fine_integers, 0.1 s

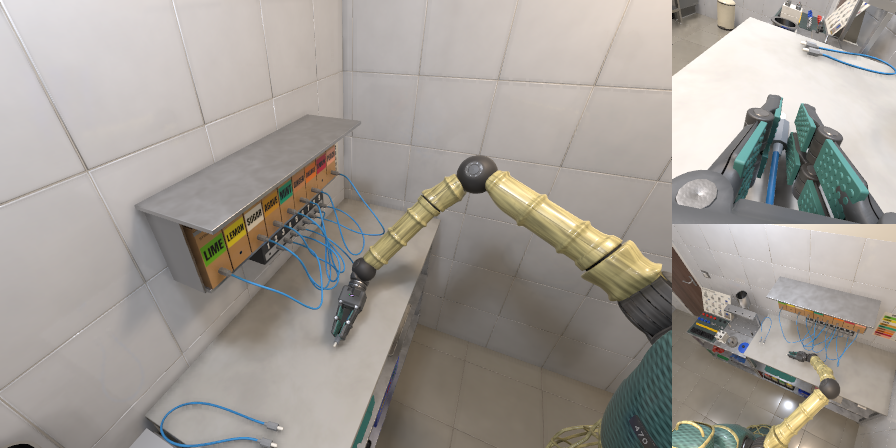R 814 -314 51, 31 87 -39, 94 -33 1, 16. Base. Camera 740 319 919, 10 -81 -57, -99 -10 -2
81376,-31368,5062,-17899,-12767,-11866,1619,0,0,0

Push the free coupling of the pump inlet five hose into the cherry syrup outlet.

78634,-32387,9030,-18863,-12361,-11899,0,4,0,1
